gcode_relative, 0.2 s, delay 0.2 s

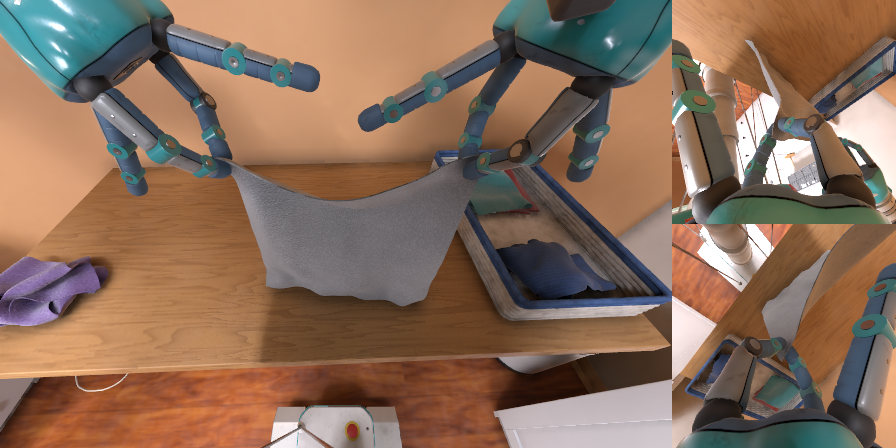R 330 -116 236, 0 24 -97, 100 1 1, 0, tips 0 -6 122, 98 0 106, 0 6 121, -98 0 106. L 336 99 239, 0 -48 -88, 100 0 0, 0, tips 0 1 119, 98 0 107, 0 -11 123, -99 0 106. Base. Head 0 48. Camera 155 0 353, 67 0 -74, 0 -100 0

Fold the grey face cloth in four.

T1 G91 G1 X19.4 Y0.0 Z-5.9 A0.0 B-1.4 C0.0 S0.0
T2 G91 G1 X20.4 Y-0.9 Z-6.1 A0.0 B-1.7 C0.0 S0.0
